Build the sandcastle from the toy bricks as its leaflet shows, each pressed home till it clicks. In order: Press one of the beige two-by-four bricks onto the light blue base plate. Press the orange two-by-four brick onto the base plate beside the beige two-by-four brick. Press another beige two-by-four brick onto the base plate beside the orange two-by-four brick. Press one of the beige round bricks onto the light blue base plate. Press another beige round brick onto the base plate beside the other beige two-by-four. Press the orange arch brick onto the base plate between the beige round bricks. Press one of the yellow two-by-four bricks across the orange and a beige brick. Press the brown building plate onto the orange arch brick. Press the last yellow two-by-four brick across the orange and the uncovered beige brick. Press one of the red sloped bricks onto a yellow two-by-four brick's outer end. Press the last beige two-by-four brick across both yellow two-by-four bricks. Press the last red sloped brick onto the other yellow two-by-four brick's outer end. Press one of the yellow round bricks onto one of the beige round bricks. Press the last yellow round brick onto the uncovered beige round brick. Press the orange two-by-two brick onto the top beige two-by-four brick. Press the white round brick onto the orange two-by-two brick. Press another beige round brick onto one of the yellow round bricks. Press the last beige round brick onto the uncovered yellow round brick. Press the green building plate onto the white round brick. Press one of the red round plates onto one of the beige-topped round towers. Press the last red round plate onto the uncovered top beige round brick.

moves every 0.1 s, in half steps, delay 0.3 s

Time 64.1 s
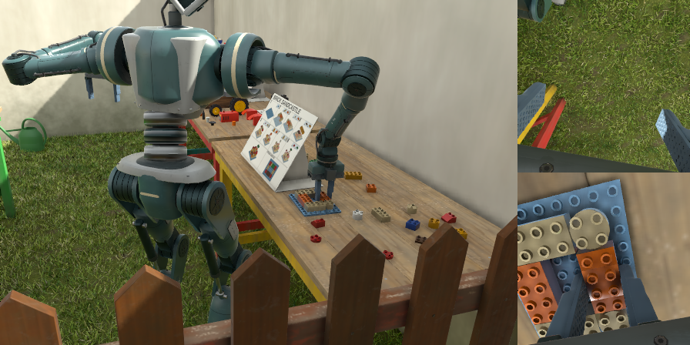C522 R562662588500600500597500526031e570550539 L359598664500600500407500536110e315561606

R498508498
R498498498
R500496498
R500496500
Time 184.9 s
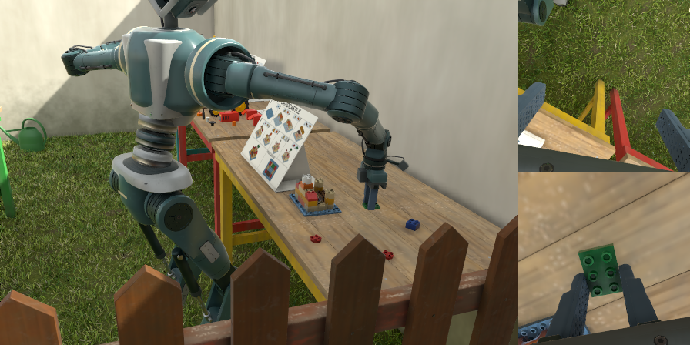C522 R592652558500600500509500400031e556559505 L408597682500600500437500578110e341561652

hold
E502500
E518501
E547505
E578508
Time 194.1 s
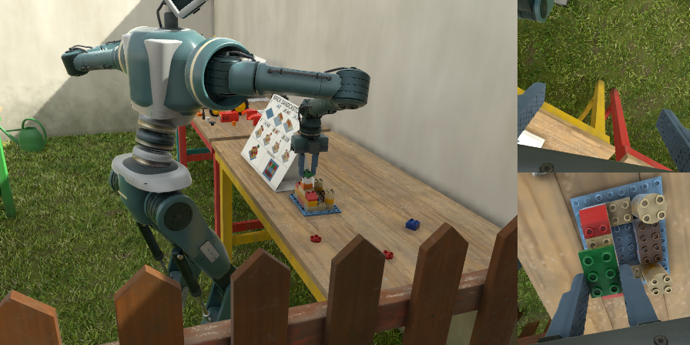C522 R546638585500600500597500526031e559554517 L408597682500600500437500577110e341561652

R498522500
R496526498
R496526498
hold
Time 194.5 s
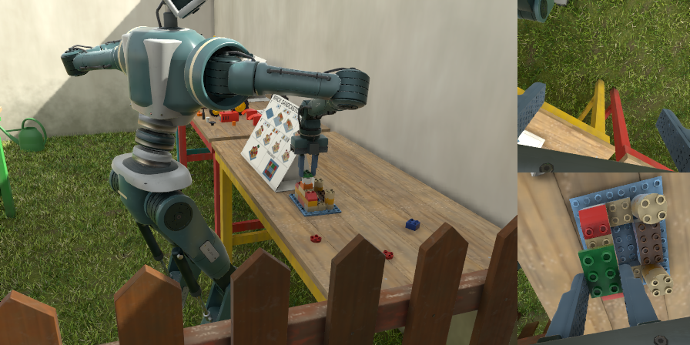C522 R546638585500600500597500526031e559554517 L408597682500600500437500577110e341561652

R498510500
R500502500
R500500500
hold
hold
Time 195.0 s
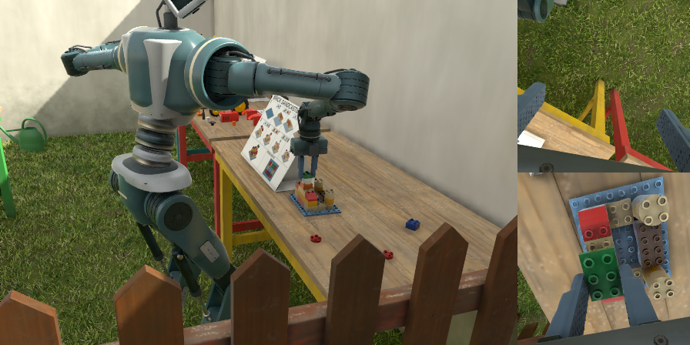C522 R546640585501600500597499526031e559555518 L408598682500600500437500577110e341561652

R498506500506500502500
R496514500512500503500
R496522500510500502500
R494530498
R494530498
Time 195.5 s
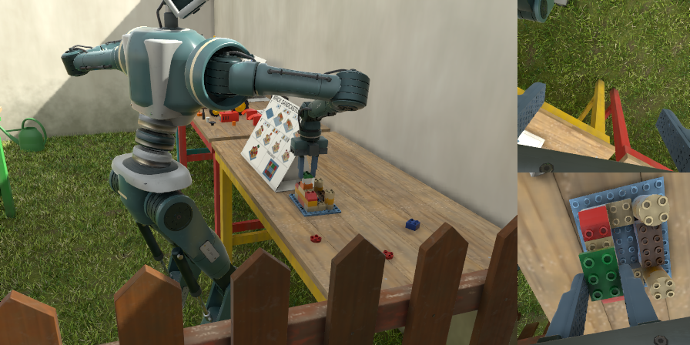C522 R546640585500600501597500526031e559555517 L408597682500600500437500577110e341561652

R496522496
R498504498
R498492498
R500490500
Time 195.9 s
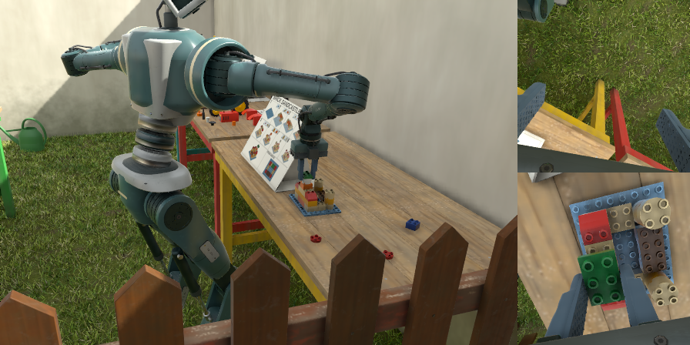C522 R546642586500600506597499525031e559556515 L408598682500600500437500577110e341561652

hold
R500496502
hold
R500498500500500500512
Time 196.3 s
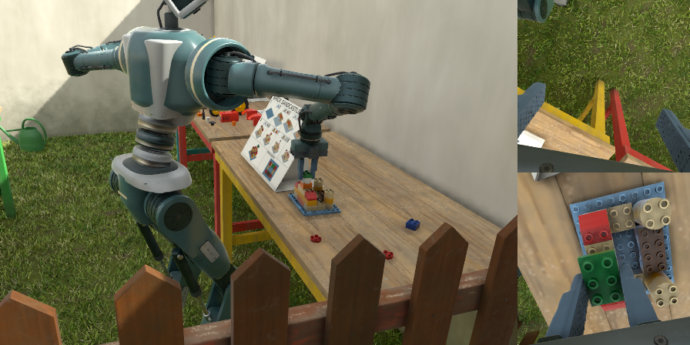C522 R546641585498600505597500526031e559556515 L408598682500600500437500577110e341561652

hold
hold
hold
R500496500
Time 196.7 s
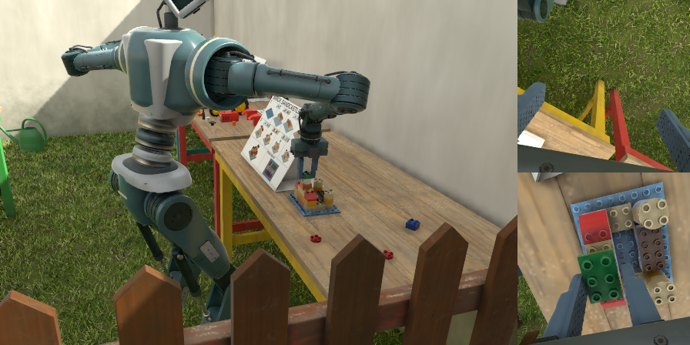C522 R546640585498600505597500526039e559556515 L408597682500600500437500577110e341561652

R500474498
R500454492500500500513
R502460466500496498500
R503482434498494498500e481486431
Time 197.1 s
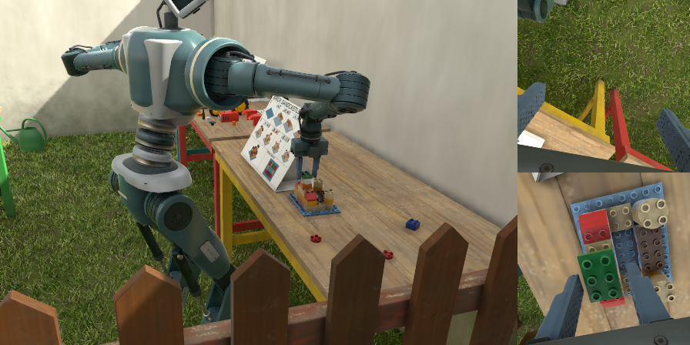C522 R546640585498600505597500526043e559556515 L408597682500600500437500577110e341561652

R505510400498490500500e467494404
R506532380498486500500e453500394
R506546370496484498500
R506552370496484498500
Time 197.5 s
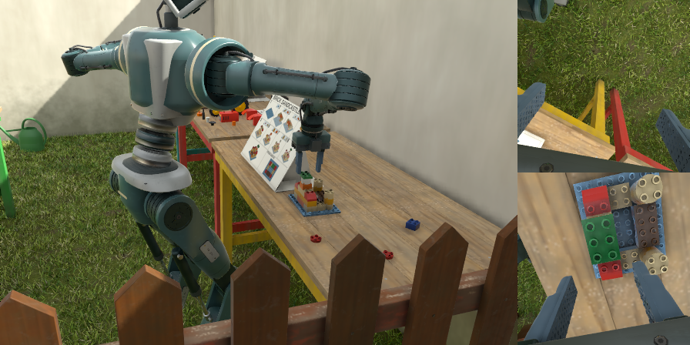C522 R546633576499600505596499528056e557552506 L408597682500600500437500577110e341561652

R506560372496484498500
R508568380496484498500
R507574398496486498500
R504574420498488500500
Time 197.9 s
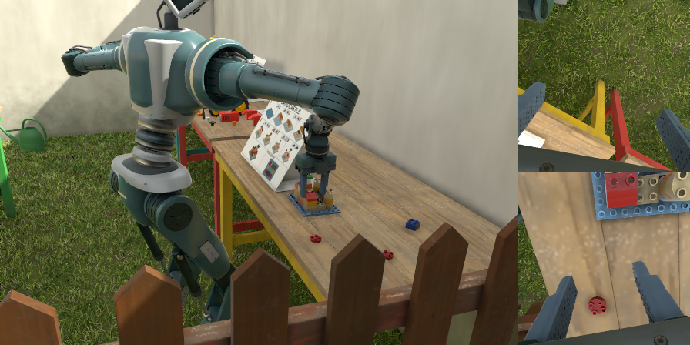C522 R548643549499600503592499539056e545553483 L408597682500600500437500577110e341561652

R502566452
R501552478498498500500
R500530496
R500510500
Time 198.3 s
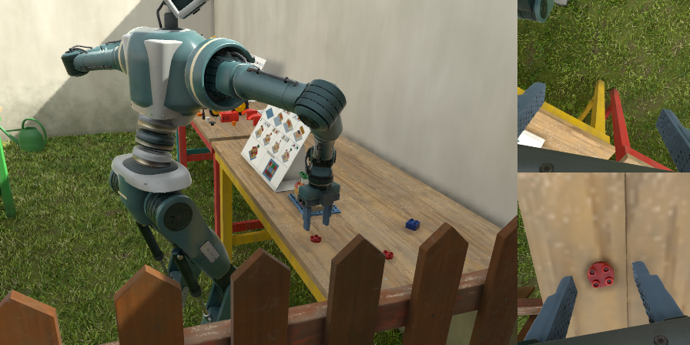C522 R548656530500600501588500547056e536554473 L408597682500600500437500577110e341561652

hold
hold
R498506500500498500500
R498510500500498500460
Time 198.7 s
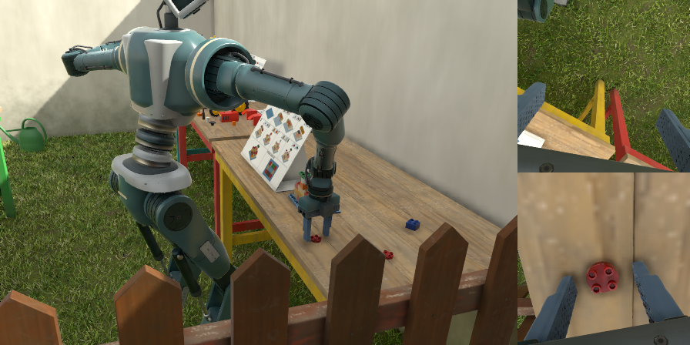C522 R549663527500600500588500548056e538555476 L408597682500600500437500577110e342561652

R498508498500500500460
R500502498500500500460
R500500500500500500460
R500500500500500500464
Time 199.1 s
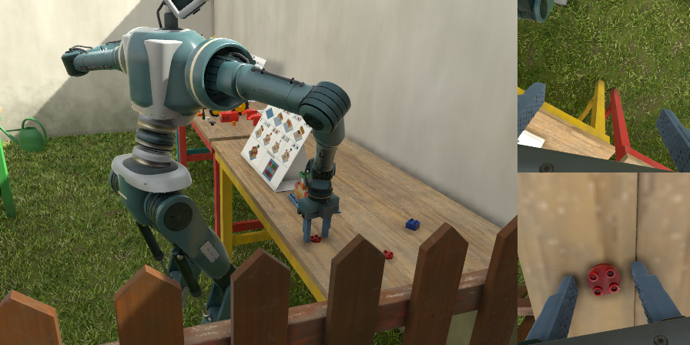C522 R548665527500600500587500549049e539555476 L408598682500600500437500577110e341561652

hold
R500496502
R503478510500502500500
R509456526500504500500
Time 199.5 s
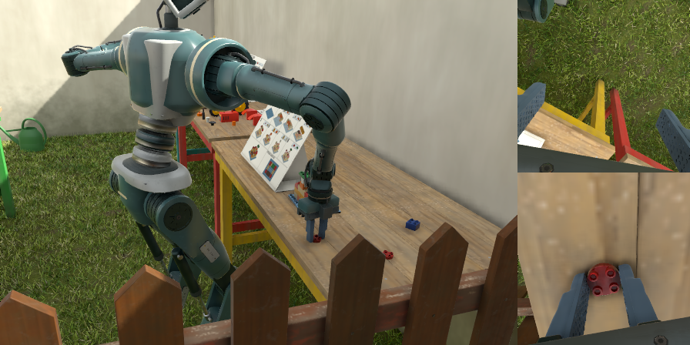C522 R548665527500600500587500549031e539555476 L408598682500600500437500577110e342561652

R519446557500508500500
R528444585500512500500
R535450604500516500500
R537456610500518500500e552514573
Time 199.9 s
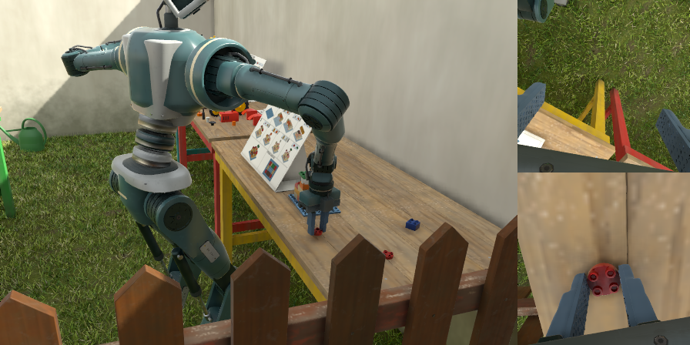C522 R549659531500600500588500547030e538555475 L408597682500600500437500577110e342561652

R536462614500520500500e554512583
R535468610500518500500
R535474604500514498500
R528486585500512500500
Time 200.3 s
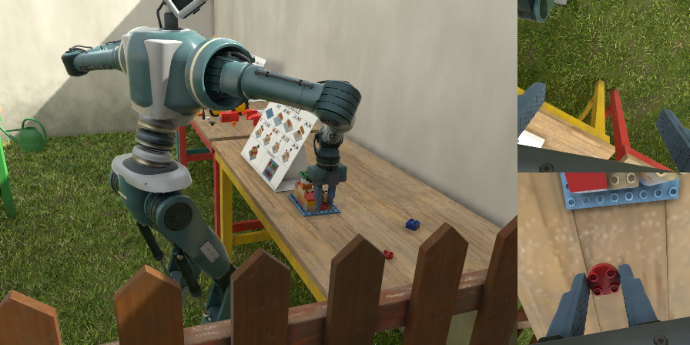C522 R557649553500600500593500536030e547556486 L408597682500600500437500577110e342561652

R521502565500508500500
R514512541500504500500
R505510520
R502504506
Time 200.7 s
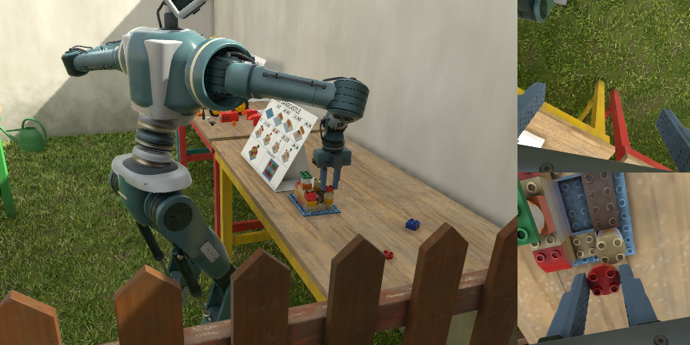C522 R563644573500600500596500526030e556558504 L408598682500600500437500577110e341561652

hold
hold
R500504498
R498508500500502500500
R498510500
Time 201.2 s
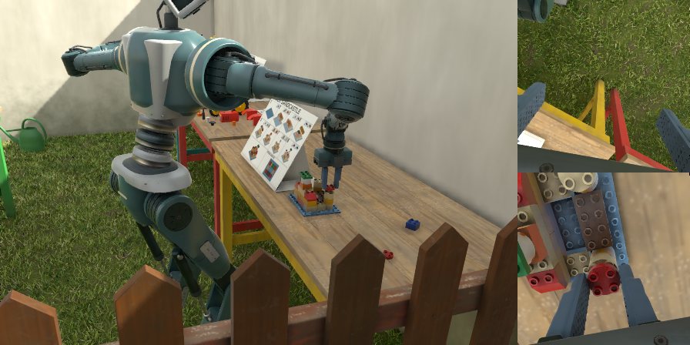C522 R564646577500600500597500525030e557559509 L408597682500600500437500577110e342561652

R500510500
R500514498
R498516500
R498520498
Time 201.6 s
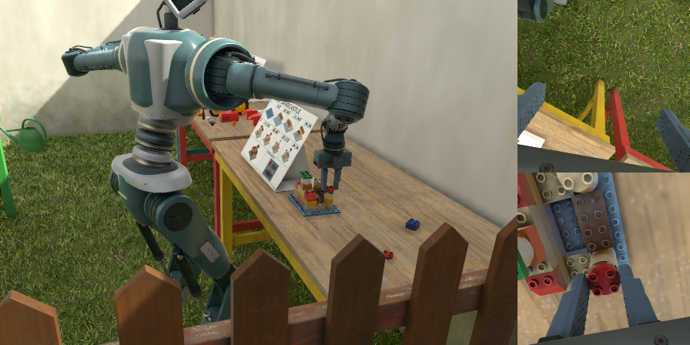C522 R564647577500600500597500525030e557560510 L408597682500600500437500577110e342561652

R498522498
R498518498
hold
R498508498
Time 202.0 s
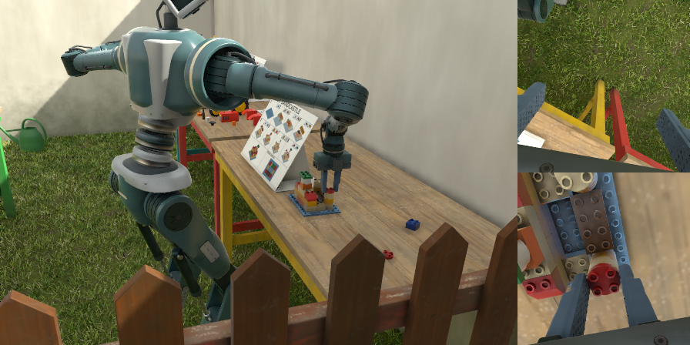C522 R564649577500600500597500525031e557560510 L408598682500600500437500577110e341561652

R500500498
hold
hold
hold
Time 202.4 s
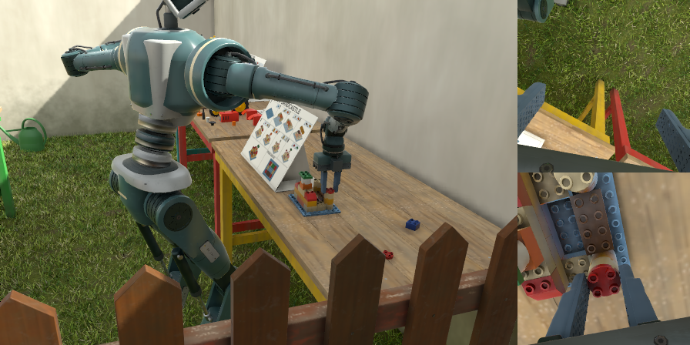C522 R564649577500600500597499524031e557561510 L408598682500600500437500577110e341561652

hold
R500498500500500500512
hold
hold
hold
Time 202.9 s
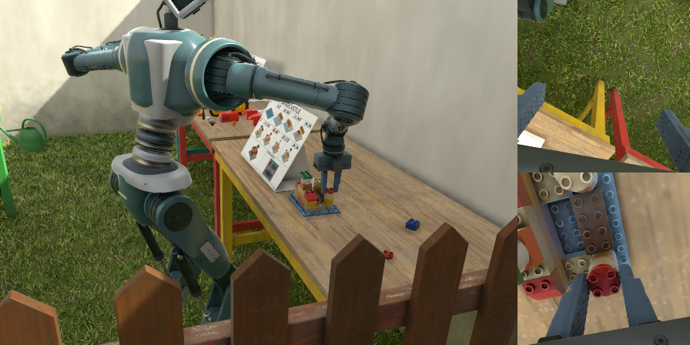C522 R564649577500600500597500524031e557561510 L408597682500600500437500577110e341561652

R500490498500502500500
R502470496500506500500
R511462479500518500513
R522472451500534502500
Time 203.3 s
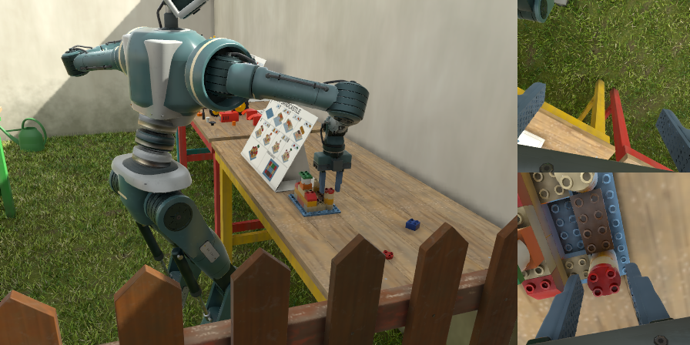C522 R564649577500600500597500524043e557560510 L408597682500600500437500577110e341561652

R531490431502550502500
R534502422500562504500
R534510422500570504500
R534512426500574504500e478490457
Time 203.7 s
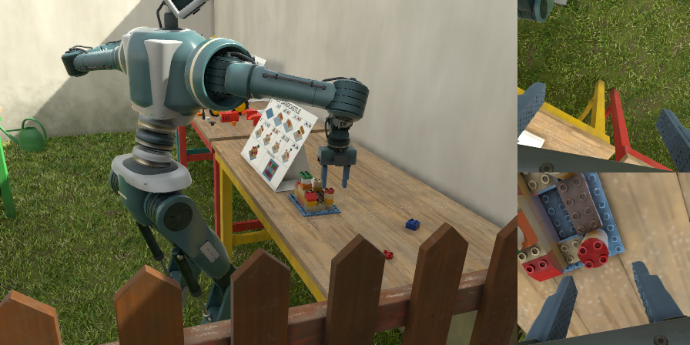C522 R567642570500600500600500507056e556558504 L408598682500600500437500577110e341561652

R532516427500576504500
R531516431500576504500
R529516433498576506500
R531516433498576506500
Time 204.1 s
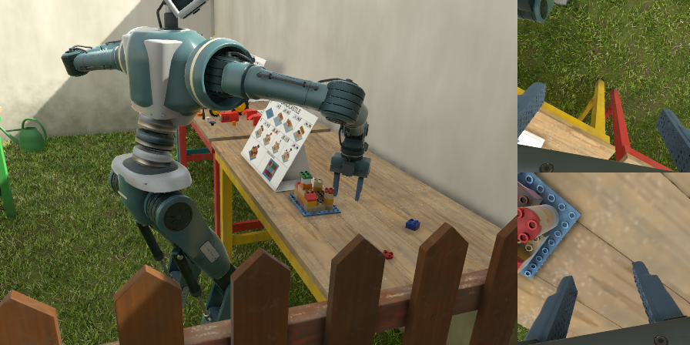C522 R574644554498600502590503457056e550556492 L408597682500600500437500577110e341561652

R531518433498576504500
R529520433498576504500
R531520433498576506500
R531520431496574506500
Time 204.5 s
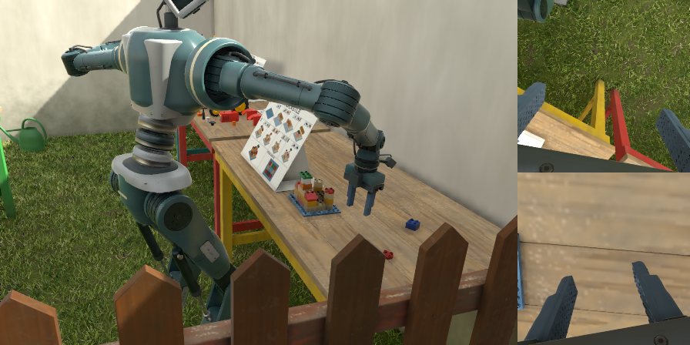C522 R580648539495600503553505415056e546556485 L408598682500600500437500577110e341561652

R532522429496574506500
R532526425496572506500
R532530425496564506500
R531532431496556504500
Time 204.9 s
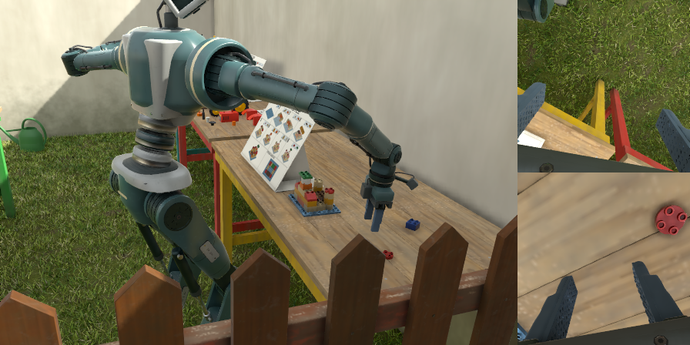C522 R587652525493600504500504400056e543556482 L408598682500600500437500577110e341561652

R525534447498540504500
R516538467498526502500
R507530486498512500500
R502514496
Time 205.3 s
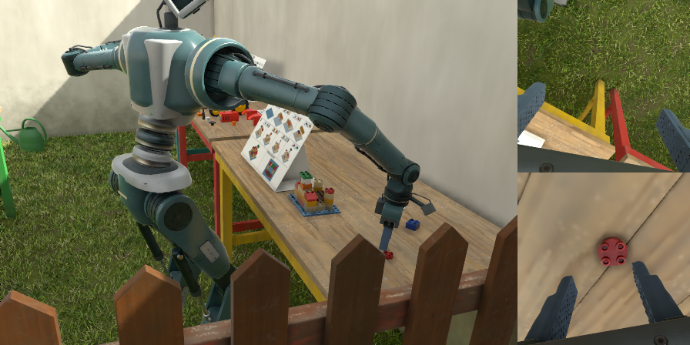C522 R593658510492600505456501410056e543558482 L408597682500600500437500577110e341561652

hold
R500500500
hold
R498502500500500500500
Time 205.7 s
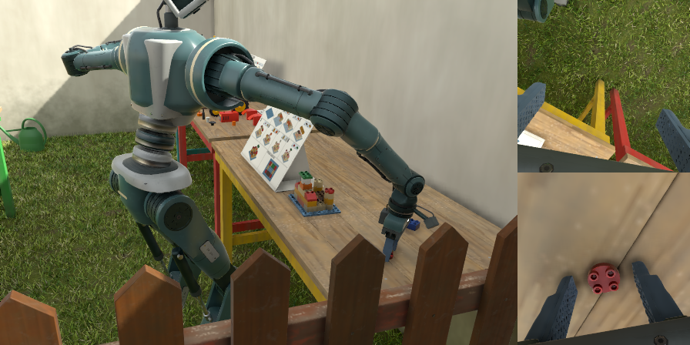C522 R594663507491600505449500414056e545561484 L408597682500600500437500577110e341561652

R498506502500504500500
R498508502500504500460
R498506502500502500460
R498502500500500500460
R500500500500500500460
R500500500500500500464
